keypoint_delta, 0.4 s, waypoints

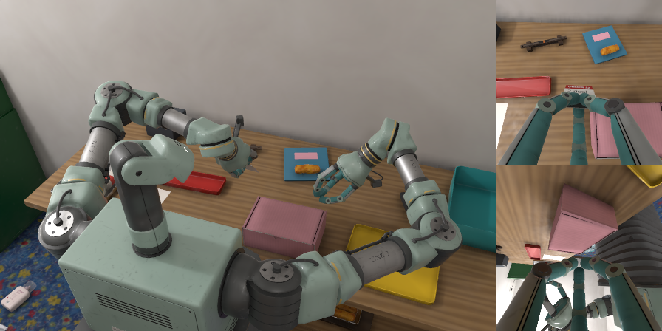R 148 850 895, -69 72 -6, -29 -35 -89, 6, tips 0 -11 147, 9 5 147, -10 5 147. L -58 825 1008, 22 78 59, 95 -31 5, 0, tips 0 8 146, 7 -2 146, -7 -5 145. Base. Camera 1017, -3 64 77, 100 5 0

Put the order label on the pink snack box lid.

R500500500499498496502501504t500501500i500500500m500500500 L612524402496510489496509488t500495497i493503496m505504497 B500500500
